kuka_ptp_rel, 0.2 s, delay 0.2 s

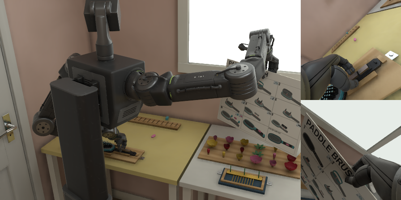R joints 121 70 -105 92 87 -68 23, 558 -403 1283, 0 0 -100, 100 0 0, 0, tips 12 30 105, 16 42 105, 4 41 103, -11 38 102, -23 41 92. L joints -38 22 -24 123 -36 -61 67, 258 192 838, 4 2 -100, -93 -37 -5, 22, tips 13 -22 104, 20 -56 105, 5 -57 105, -8 -34 53, -18 -33 48. Torso joints 870. Base. Camera -708 -958 1758, 66 64 -40, 68 -73 -4

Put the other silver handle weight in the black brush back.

L: PTP_REL {A1 -0.45, A2 0.24, A3 0.17, A4 2.52, A5 0.64, A6 -1.70, A7 -1.29}
L: GRIP(22.3)
